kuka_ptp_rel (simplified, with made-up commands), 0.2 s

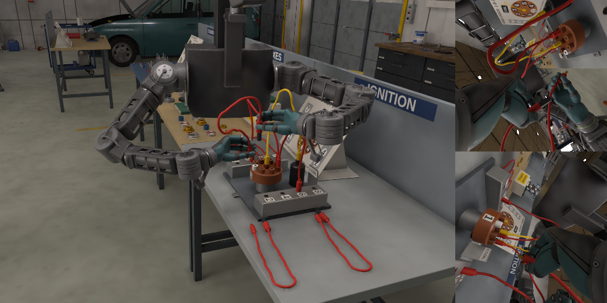R joints 38 40 -54 105 -32 68 18, 383 24 1008, 12 99 -5, -96 13 25, 4, tips 15 38 124, 21 57 126, 4 55 125, -13 50 121. L joints 85 32 -84 74 -11 104 3, 452 33 1121, -32 -94 -12, 94 -33 4, 8, tips 16 -37 123, 22 -60 125, 4 -60 125, -12 -55 121. Torso joints 304. Base. Camera 1521 -225 1500, -91 14 -39, 14 99 2

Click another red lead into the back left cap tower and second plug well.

R: PTP_REL {A1 -3.29, A2 3.40, A3 -1.69, A4 9.49, A5 -2.67, A6 -7.32, A7 -0.22}
R: GRIP(0.0)
L: PTP_REL {A1 -3.57, A2 0.43, A3 -1.03, A4 -0.60, A5 -2.93, A6 0.29, A7 -4.88}
L: GRIP(0.0)
